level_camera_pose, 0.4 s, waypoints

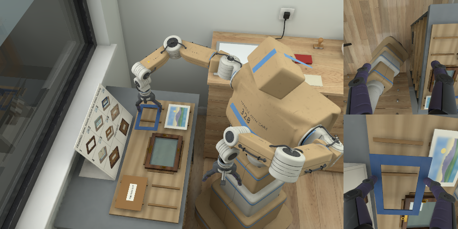R -160 1436 1224, 8 100 2, 99 -7 -12, 101, tips 0 -59 146, 0 58 146. L 177 1269 686, 0 100 0, -99 0 14, 126, tips 0 75 146, 0 -74 147. Base. Camera 1531, -2 77 64, 100 3 0
R460859556508600502599493488101t500500500i500500500 L544817422500600500401500514126t500500500i500500500 B500500500

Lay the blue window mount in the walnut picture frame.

R480860522505600507599496485086t500534498i500449493
